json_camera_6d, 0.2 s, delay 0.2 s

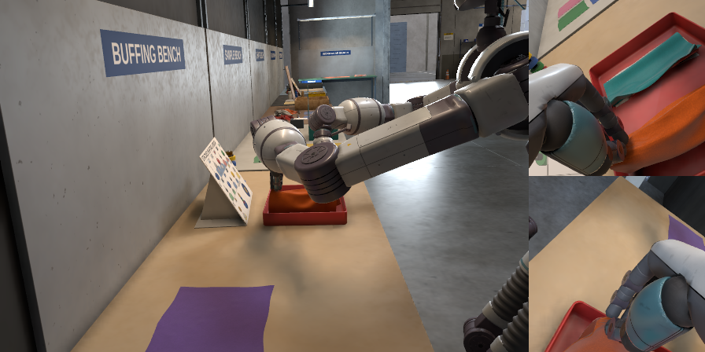R 236 31 1680, 6 97 25, -10 25 -96, 0, tips 23 51 152, 30 70 154, 6 72 154. L 45 36 1698, 5 97 24, -10 25 -96, 0, tips 21 -54 151, 29 -67 154, 6 -66 153. Base. Camera 586, -5 -97 -24
{"right": {"position": [0.236, 0.031, 1.680], "rotation": [0.993, -0.038, -0.112, -0.099, 0.252, -0.963], "gripper": 0.000, "thumb": [0.023, 0.051, 0.152], "index": [0.030, 0.070, 0.154], "middle": [0.006, 0.072, 0.154]}, "left": {"position": [0.045, 0.036, 1.698], "rotation": [0.994, -0.019, -0.108, -0.100, 0.246, -0.964], "gripper": 0.000, "thumb": [0.021, -0.054, 0.151], "index": [0.029, -0.067, 0.154], "middle": [0.006, -0.066, 0.153]}, "base": [0.000, 0.000, 0.000]}

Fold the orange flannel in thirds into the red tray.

{"right": {"position": [0.235, 0.051, 1.664], "rotation": [0.993, -0.036, -0.111, -0.099, 0.250, -0.963], "gripper": 0.000, "thumb": [0.023, 0.062, 0.148], "index": [0.030, 0.062, 0.150], "middle": [0.006, 0.068, 0.153]}, "left": {"position": [0.045, 0.055, 1.684], "rotation": [0.994, -0.021, -0.109, -0.100, 0.245, -0.964], "gripper": 0.000, "thumb": [0.024, -0.064, 0.147], "index": [0.029, -0.059, 0.151], "middle": [0.006, -0.064, 0.152]}, "base": [0.000, 0.000, 0.000]}
